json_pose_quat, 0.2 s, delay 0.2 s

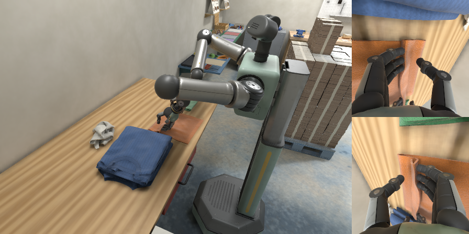R 510 -32 914, 55 0 -84, -84 -2 -55, 27, tips 0 -23 145, 23 22 146, 0 21 147, -23 22 147. L 511 166 912, 54 1 -84, 84 1 54, 26, tips 0 23 145, 23 -21 147, 0 -21 146, -23 -21 147. Base. Camera 78 1070 1635, 30 -78 -55, -93 -38 3
{"right": {"position": [0.510, -0.032, 0.914], "rotation": [0.199, -0.685, 0.671, -0.204], "gripper": 0.027, "thumb": [0.000, -0.023, 0.145], "index": [0.023, 0.022, 0.146], "middle": [0.000, 0.021, 0.147], "ring": [-0.023, 0.022, 0.147]}, "left": {"position": [0.511, 0.166, 0.912], "rotation": [0.199, 0.674, 0.682, 0.201], "gripper": 0.026, "thumb": [0.000, 0.023, 0.145], "index": [0.023, -0.021, 0.147], "middle": [0.000, -0.021, 0.146], "ring": [-0.023, -0.021, 0.147]}, "base": [0.000, 0.000, 0.000]}

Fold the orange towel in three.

{"right": {"position": [0.512, -0.032, 0.914], "rotation": [0.128, -0.702, 0.688, -0.133], "gripper": 0.036, "thumb": [0.000, -0.029, 0.145], "index": [0.023, 0.027, 0.147], "middle": [0.000, 0.028, 0.147], "ring": [-0.023, 0.027, 0.147]}, "left": {"position": [0.514, 0.166, 0.912], "rotation": [0.128, 0.691, 0.699, 0.130], "gripper": 0.035, "thumb": [0.000, 0.029, 0.145], "index": [0.023, -0.027, 0.147], "middle": [0.000, -0.027, 0.146], "ring": [-0.023, -0.027, 0.147]}}
